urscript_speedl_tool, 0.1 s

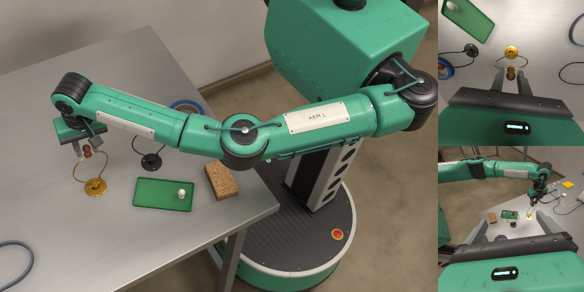R -103 818 1033, 6 49 -87, -98 -12 -13, 110. L -246 1084 726, 0 100 0, -92 1 -40, 29. Camera 1272, 6 82 57, 100 -7 0

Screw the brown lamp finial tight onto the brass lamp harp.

speedl(in_tool([0.000, 0.000, 0.000, 0.00, 0.00, 0.00]), a=5) # right
rq_move(0) # right
speedl(in_tool([0.000, 0.000, 0.000, 0.02, 0.01, -2.05]), a=5) # left
rq_move(189) # left
